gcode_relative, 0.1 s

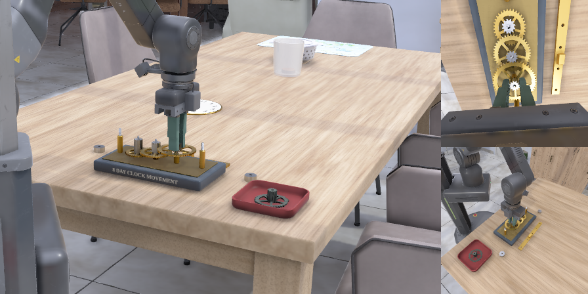R 315 -396 832, 0 0 -100, 75 -66 0, 17. Base. Camera -1093 -39 1301, 90 -29 -31, -29 -95 4

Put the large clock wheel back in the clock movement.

G91 G1 X0.3 Y0.1 Z-2.7 A0.0 B0.0 C0.0 S31.1
